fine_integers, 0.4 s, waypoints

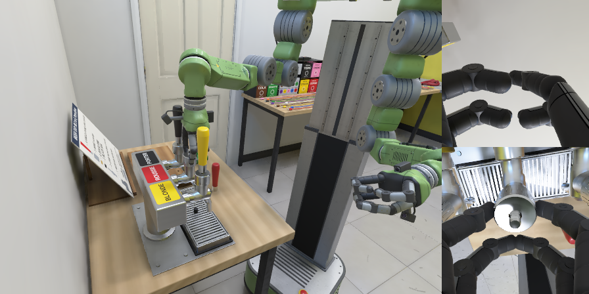R 595 -154 247, 0 0 -100, -41 -91 0, 34, tips 18 -24 146, 18 25 146, -18 5 140, -18 -5 140. L 522 282 292, 92 -36 -16, 40 85 35, 0, tips 0 0 147, 18 -11 108, -18 -11 108, -18 11 108. Base. Camera 1010 351 605, -64 -62 -45, -71 70 4
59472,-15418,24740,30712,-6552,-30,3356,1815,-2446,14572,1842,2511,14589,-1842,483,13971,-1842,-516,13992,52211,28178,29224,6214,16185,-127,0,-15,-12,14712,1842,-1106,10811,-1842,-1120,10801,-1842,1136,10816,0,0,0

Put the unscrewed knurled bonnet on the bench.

59492,-15521,30699,30925,-5509,-48,1900,1822,777,13079,1842,-1923,12183,-1842,-1583,12743,-1842,1577,12677,52206,28180,29260,6228,16190,-114,0,-23,-13,14712,1842,-1171,10872,-1842,-1177,10781,-1842,1137,10869,5,-9,-3
